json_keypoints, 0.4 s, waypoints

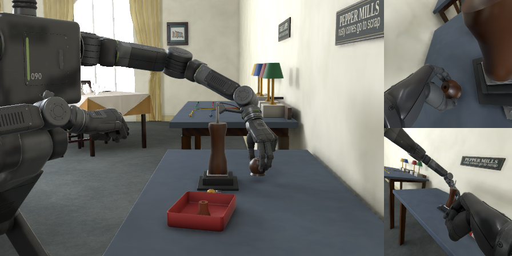R 280 36 165, -9 65 -75, 57 65 50, 0, tips 21 44 80, 17 48 124, 6 43 75, -10 41 66, -22 39 60. L 561 371 54, 0 0 -100, -76 65 0, 47, tips 15 -16 124, 24 -78 125, 6 -78 125, -9 -41 57, -21 -41 52. Base. Camera 975 -861 355, -46 88 -14, 89 46 -1
{"right": {"points": [291.3, -42.7, 255.0, 274.4, 29.1, 159.8, 285.8, 42.2, 169.8], "thumb": [20.8, 44.1, 80.4], "index": [17.2, 47.8, 124.5], "middle": [5.8, 43.2, 74.7], "ring": [-10.3, 40.6, 66.4], "little": [-22.4, 38.9, 59.5]}, "left": {"points": [560.9, 371.2, 174.0, 535.2, 393.0, 54.0, 586.4, 349.5, 53.9], "thumb": [15.1, -15.7, 124.3], "index": [23.8, -77.9, 125.3], "middle": [5.9, -77.6, 125.2], "ring": [-9.5, -41.0, 57.3], "little": [-21.4, -40.8, 51.8]}, "base": [0.0, 0.0, 0.000]}

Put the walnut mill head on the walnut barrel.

{"right": {"points": [291.3, -42.9, 254.8, 274.4, 29.1, 159.8, 285.8, 42.1, 169.8], "thumb": [20.7, 44.2, 80.5], "index": [16.4, 47.6, 124.3], "ring": [-10.2, 40.5, 66.9], "little": [-22.4, 38.9, 59.4]}, "left": {"points": [556.2, 365.1, 217.3, 535.0, 380.5, 97.3, 576.9, 349.4, 97.3], "thumb": [16.1, -33.6, 121.3], "index": [22.8, -69.2, 124.3], "middle": [5.9, -68.5, 123.1], "ring": [-10.4, -41.8, 56.7], "little": [-21.5, -42.2, 50.5]}, "base": [0.0, 0.1, 0.000]}
